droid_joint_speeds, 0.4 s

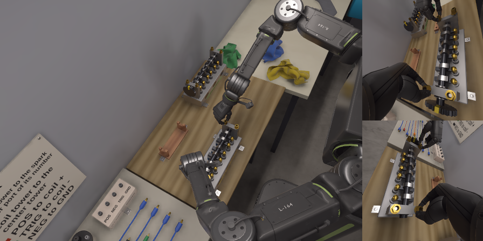R joints 100 23 -127 103 76 -33 34, 473 -27 158, -13 -17 -98, 57 79 -21, 2, tips 11 28 104, 13 49 105, 5 37 56, -8 34 49, -18 33 44. L joints 95 55 -121 103 86 -38 0, 492 227 157, -15 16 -98, -65 73 22, 2, tips 13 -29 105, 13 -49 105, 6 -38 54, -9 -35 48, -18 -34 44. Torso joints 864. Base. Camera 274 560 1108, 33 -45 -83, -88 -46 -10

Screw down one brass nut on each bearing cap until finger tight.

[-0.20, -0.07, 0.26, 0.10, -0.48, -0.93, 1.82, 0.99, 0.000, 0.000, 0.000, 0.000, 0.000, 0.000, 0.000, 0.000, -0.004, 0.000, 0.002, -0.004, -0.001, 0.003, -0.001, -0.27, -0.16, 0.36, -0.42, 0.80, -0.64, -2.21, 1.00, 0.000, 0.000, 0.000, 0.000, 0.000, 0.000, 0.000, 0.000, 0.000, 0.000, 0.000, 0.000, 0.000, 0.000, 0.000, 0.004, 0.000, 0.000, 0.000]
